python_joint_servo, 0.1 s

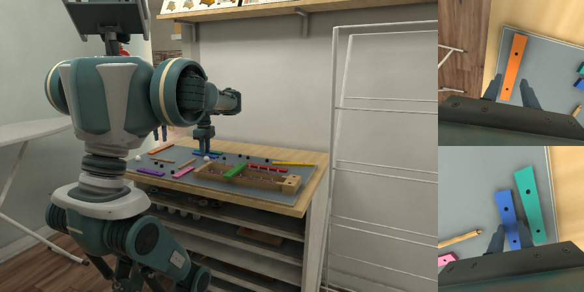R joints 78 -1 -96 52 -97 78 -29, 542 18 28, 0 -1 -100, 99 -13 1, 27. L joints 58 39 -55 79 -117 97 -149, 538 275 68, 1 0 -100, 0 -100 0, 40. Torso joints 353. Base. Camera -611 -674 460, 84 45 -29, 47 -88 -2
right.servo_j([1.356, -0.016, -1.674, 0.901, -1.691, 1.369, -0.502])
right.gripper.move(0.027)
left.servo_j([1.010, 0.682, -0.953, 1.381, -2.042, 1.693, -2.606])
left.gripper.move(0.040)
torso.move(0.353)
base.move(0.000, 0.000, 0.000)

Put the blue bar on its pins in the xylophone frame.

right.servo_j([1.365, -0.011, -1.671, 0.912, -1.687, 1.377, -0.497])
right.gripper.move(0.018)
